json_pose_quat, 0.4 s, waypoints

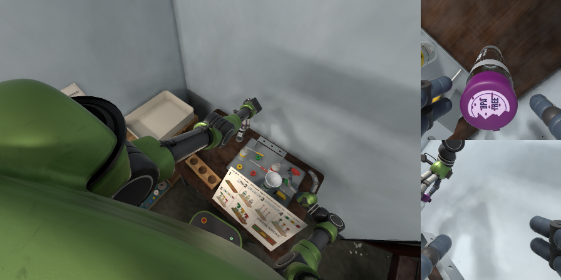R 543 -233 277, 78 56 27, 28 -71 65, 76, tips 0 -47 145, 12 46 147, -12 46 146. L 760 159 213, 0 -2 -100, 86 51 0, 76, tips 0 47 146, 12 -45 146, -12 -45 146. Base. Camera 94 33 1043, 45 26 -86, 50 -87 0
{"right": {"position": [0.543, -0.233, 0.277], "rotation": [0.046, 0.471, 0.380, 0.795], "gripper": 0.076, "thumb": [0.000, -0.047, 0.145], "index": [0.012, 0.046, 0.147], "middle": [-0.012, 0.046, 0.146]}, "left": {"position": [0.760, 0.159, 0.213], "rotation": [0.005, 0.496, 0.868, -0.006], "gripper": 0.076, "thumb": [0.000, 0.047, 0.146], "index": [0.012, -0.045, 0.146], "middle": [-0.012, -0.045, 0.146]}, "base": [0.000, 0.000, 0.000]}

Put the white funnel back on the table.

{"right": {"position": [0.537, -0.222, 0.273], "rotation": [0.045, 0.392, 0.472, 0.789], "gripper": 0.104, "thumb": [0.000, -0.061, 0.145], "index": [0.012, 0.060, 0.147], "middle": [-0.012, 0.060, 0.146]}, "left": {"position": [0.760, 0.159, 0.235], "gripper": 0.075, "thumb": [0.000, 0.047, 0.145], "index": [0.012, -0.046, 0.146], "middle": [-0.012, -0.046, 0.146]}}
